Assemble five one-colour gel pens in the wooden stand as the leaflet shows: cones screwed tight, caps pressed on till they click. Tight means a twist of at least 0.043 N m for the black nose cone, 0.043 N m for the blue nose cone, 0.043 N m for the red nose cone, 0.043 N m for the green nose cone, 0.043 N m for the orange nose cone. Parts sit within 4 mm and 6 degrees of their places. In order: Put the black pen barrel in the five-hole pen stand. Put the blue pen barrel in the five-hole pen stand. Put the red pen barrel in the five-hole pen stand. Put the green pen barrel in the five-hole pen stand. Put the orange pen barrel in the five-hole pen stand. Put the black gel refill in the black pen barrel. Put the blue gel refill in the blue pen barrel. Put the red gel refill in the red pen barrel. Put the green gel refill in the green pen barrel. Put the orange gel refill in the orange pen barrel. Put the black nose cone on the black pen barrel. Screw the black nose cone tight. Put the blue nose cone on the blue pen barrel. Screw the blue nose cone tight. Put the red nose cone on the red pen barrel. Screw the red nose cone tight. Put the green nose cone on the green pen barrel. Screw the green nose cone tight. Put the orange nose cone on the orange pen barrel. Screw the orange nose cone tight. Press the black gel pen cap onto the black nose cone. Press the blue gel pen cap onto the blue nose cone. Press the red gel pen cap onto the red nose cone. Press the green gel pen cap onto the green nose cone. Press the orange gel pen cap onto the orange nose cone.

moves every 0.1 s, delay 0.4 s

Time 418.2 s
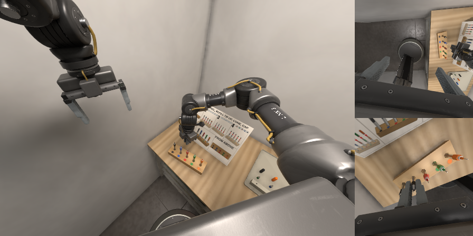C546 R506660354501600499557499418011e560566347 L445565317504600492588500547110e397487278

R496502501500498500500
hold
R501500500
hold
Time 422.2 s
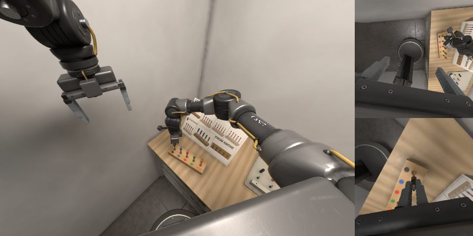C546 R492670357500600500503500600011e547577344 L445565317504600492588500547110e396487278

R500501500500535500500
R500501500500515500500
hold
hold
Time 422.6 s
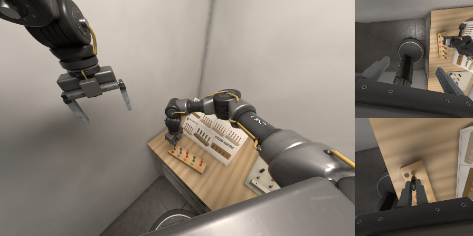C546 R492670357500600501580500560011e547577344 L445565317504600492588500547110e396487278

R500501500500499500508
hold
hold
hold
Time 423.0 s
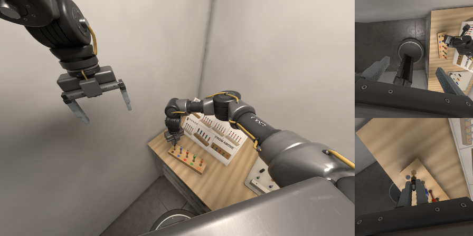C546 R492670357500600501587500549011e547578344 L445565317504600492588500547110e396487278

R500499500500496501500
R500499499500477501500
R500499500500457500500
R500500500500445500500e495485503
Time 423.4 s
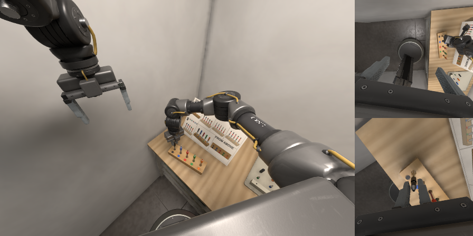C546 R493670357500600501587500549019e547579344 L445565317504600492588500547110e396487278

R500500500500442500500
R500500500500441500500
R500499500500441500500
R500499500500442500500e492484502
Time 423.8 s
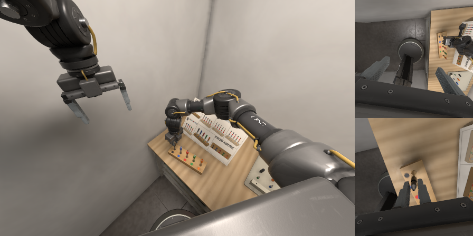C546 R492670357499600500553500585019e546575345 L445565317504600492588500547110e396487278

R501500499500442500500
R500500500500442500500
R500500500500442500500
R500499500500442500500e489484500
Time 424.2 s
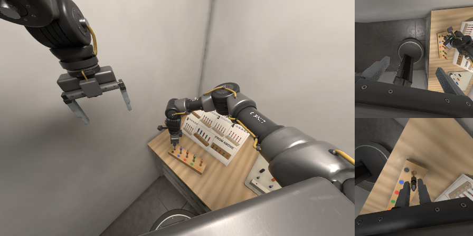C546 R492670357499600500474500596019e544569346 L445565317504600492588500547110e396487278

R500499499500442500500
R500499500500442500500e493489499
R500500500500442500500e499497499
R500500500500443500500e500502500
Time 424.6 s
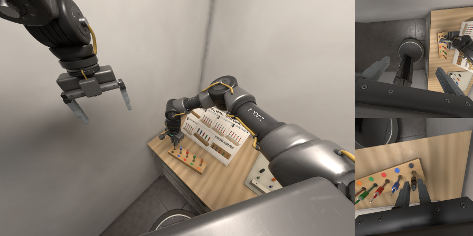C546 R493670357500600499417500555019e542565346 L445565317504600492588500547110e397487278

R501501500500443500500e501502500
R501500500500441500500e500499500
R500500500500441500500e500497499
R499499500500442500500e499500500
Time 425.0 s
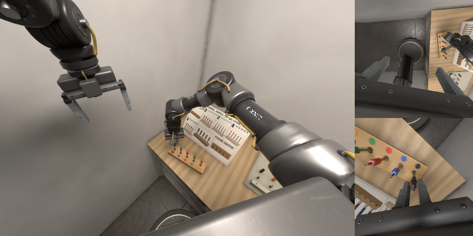C546 R493670357501600500405500468019e539561346 L445565317504600492588500547110e396487278

R500500500500443500500e500500500
R500501500500443500500e500500500
R500499500500442500500e502499500
R500500500500441500500e502501500
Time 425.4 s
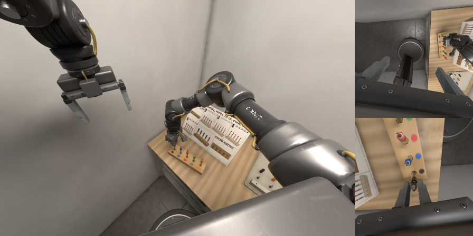C546 R493670357501600500460500408019e538561346 L445566317504600492588500547110e396487278

R501500500500445500500
R500500500500464500500
hold
hold
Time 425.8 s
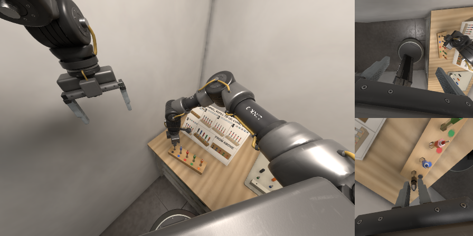C546 R493670357501600501539500408019e539561346 L445565317504600492588500547110e396487278

R500500500500500500489
hold
hold
hold
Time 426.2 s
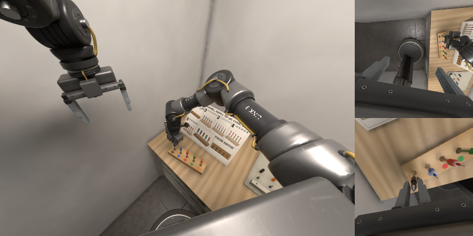C546 R493670357500600501566500425019e538560346 L445566317504600492588500547110e396487278

R500499500500504500500
R500500500500523500500
R501500500500544500500
R501500500500556500500
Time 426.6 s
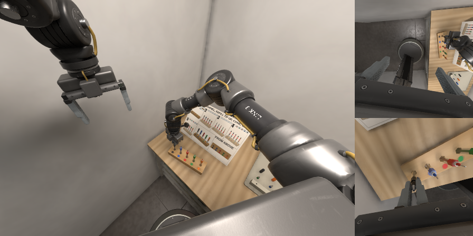C546 R492670357500600501566500425011e537560345 L445565317504600492588500547110e396487278

R500500500500557500500
R500500500500557500500
R500500499500558500500
R500500499500558500500
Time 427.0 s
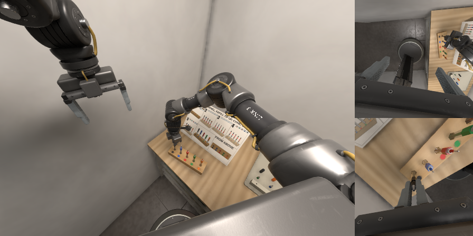C546 R493670357501600501530500405011e539562346 L445565317504600492588500547110e396487278

R500500500500558500500
R500501500500558500500
R500501500500558500500
R500501500500558500500
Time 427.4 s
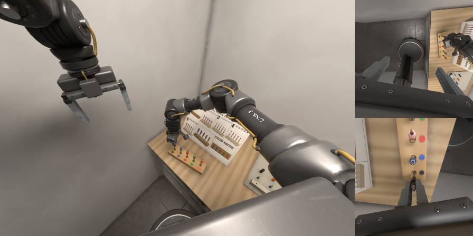C546 R493670357501600500451500413011e543568346 L445565317504600492588500547110e396487278

R500500500500558500500e504512498
R500500500500558500500e501503500
R500500500500558500500
R500500500500558500500e501501500
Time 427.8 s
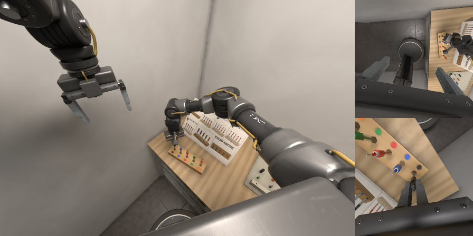C546 R493670357500600499401500485011e546576345 L445565317504600492588500547110e396487278

R500500500500558500500e501499500
R500500500500557500500e499497501
R500500500500559500500e501501500
R500500500500558500500e500502500
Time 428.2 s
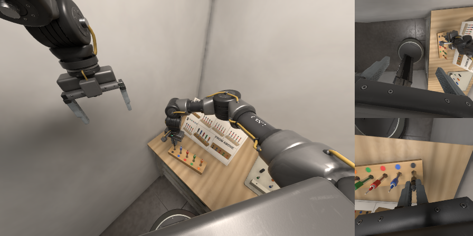C546 R493670357499600499422500563011e547578344 L445565317504600492588500547110e396487278

R500500500500558500500e500500500
R500500500500558500500e499501500
R500500500500559500500e499499500
R500500500500558500500e499500500
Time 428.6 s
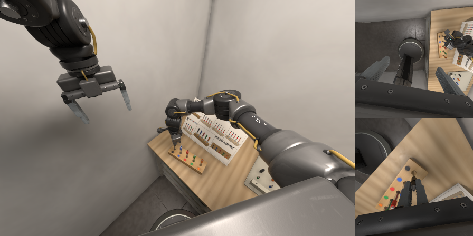C546 R493670357499600500492500600011e547578344 L445565317504600492588500547110e396487278

R500500500500554500500e498497501
R500500500500535500500
R500500500500515500500
hold
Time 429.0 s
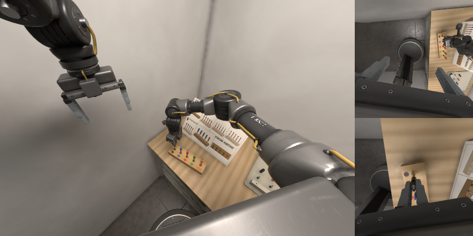C546 R492670357499600500568500574011e547578344 L445565317504600492588500547110e396487278

hold
R500500500500499500514
R500500500500499500508
hold
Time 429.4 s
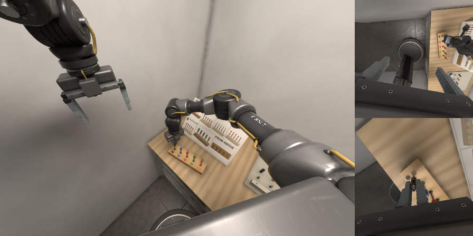C546 R492670357500600501587500549011e547577344 L445565317504600492588500547110e396487278

hold
hold
hold
R500500499500497500500
R500500499500478500500
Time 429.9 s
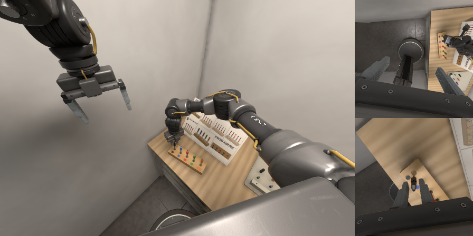C546 R493670357499600500587500549019e547577344 L445565317504600492588500547110e397487278

R500500500500456500500
R500499500500445500500
R500500500500442500500e495485502
R500500500500442500500
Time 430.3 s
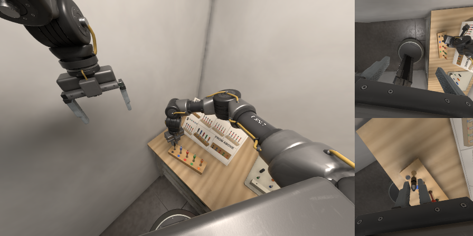C546 R492670357499600500581500559019e547577345 L445565317504600492588500547110e396487278

R501500500500442500500
R501499500500442500500e493483502
R500499500500442500500
R500499500500442500500
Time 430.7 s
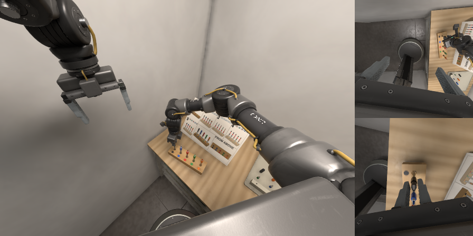C546 R492671357499600500515500599019e545572345 L445565317504600492588500547110e396487278

R500500500500441500500
R500500499500441500500e490484499
R500500499500442500500e492489499
R501499500500443500500e497497500
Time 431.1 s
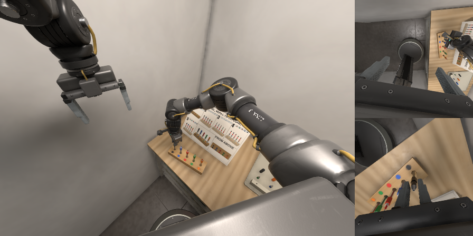C546 R492670357500600499446500584019e542566346 L445565317504600492588500547110e396487278

R500500500500442500500
R500500500500442501500e501499500
R500500500500442501500e502503501
R501500500500442500500e503502500
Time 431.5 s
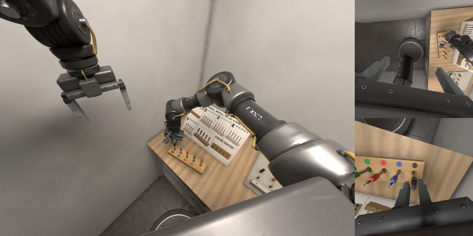C546 R493670357500600499400501508019e539562346 L445565317504600492588500547110e397487278

R500500500500442500500e499501500
R500499500500442500500e498499500
R500500500500442500500e499500500
R500500500500442500500e499500500
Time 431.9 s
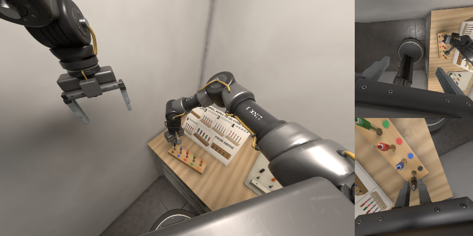C546 R493670357500600499426500432019e539561346 L445565317504600492588500547110e396487278

R500500500500442500500e500500500
R500500500500442500500e499499500
R500500500500446500500e501501500
R500500500500464500500
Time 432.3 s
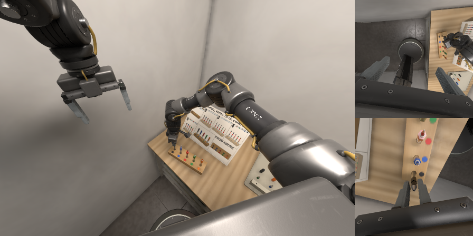C546 R493670357501600500499500400019e538561346 L445565317504600492588500547110e396487278

hold
hold
R500499500500500500489
hold
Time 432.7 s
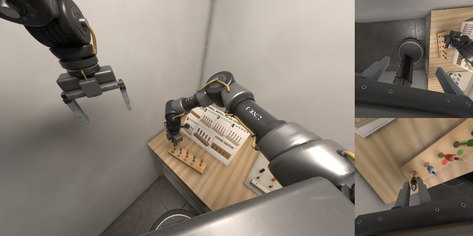C546 R493670357501600501564500423019e538561346 L445565317504600492588500547110e396487278

hold
hold
hold
hold
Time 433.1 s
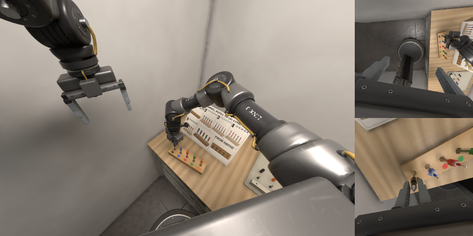C546 R493670357501600501566500425015e538561346 L445565317504600492588500547110e396487278

R500500500500504500500
R500500500500523500500
R500500499500544500500
R500500499500555500500
R500501500500557500500
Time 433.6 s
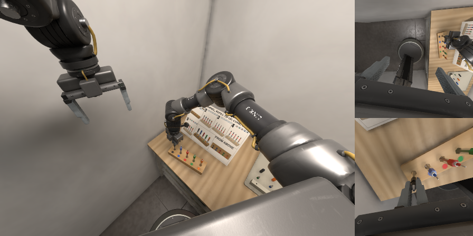C546 R493670357501600501566500424011e538561346 L445565317504600492588500547110e396487278

R500501500500558500500
R500500500500558500500
R500500500501558500500
R500500500501558500500
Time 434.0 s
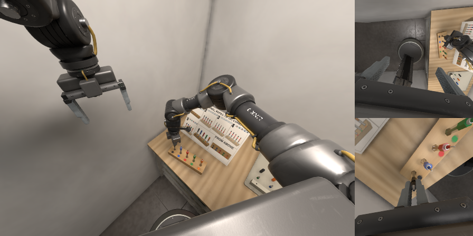C546 R493670357501600500521500402011e541565346 L445565317504600492588500547110e396487278

R500501500500558500500
R500501500500558500500
R500501500500558500500
R500500500501558500500e503506499
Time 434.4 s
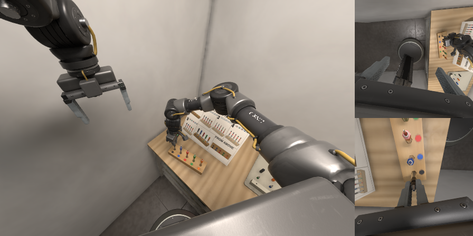C546 R493670357501600500443500418011e544571345 L445565317504600492588500547110e396487278

R500500500500557500500e501501500
R500500500500557500500e499497501
R500500500500558500500
R500500500500559500500e500501500
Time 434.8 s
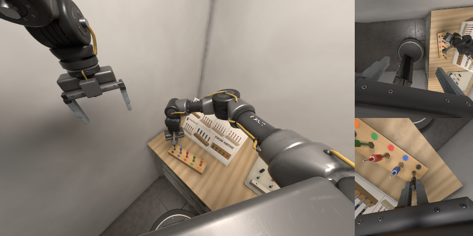C546 R493670357500600499400500497011e547578344 L445565317504600492588500547110e396487278

R500500500500558500500e500500500
R500500500500557500500e498497501
R500500500500558500500
R500500500500559500500e500501500
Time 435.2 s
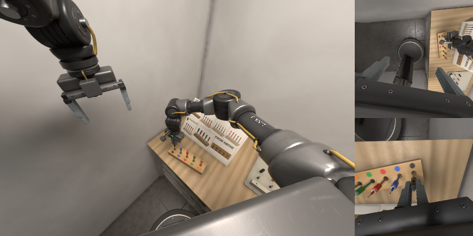C546 R493670357499600500429500570011e547578344 L445565317504600492588500547110e397487278

R501501500500558500500e499497501
R501500500500558500500
R500500500500558500500e499500500
R500500500500555500500
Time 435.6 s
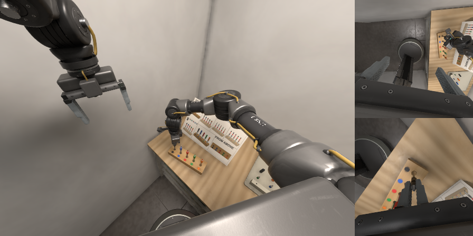C546 R492670357499600500502500600011e547579344 L445565317504600492588500547110e396487278

R500500500500536500500e498499500
hold
hold
R501500499500500500500
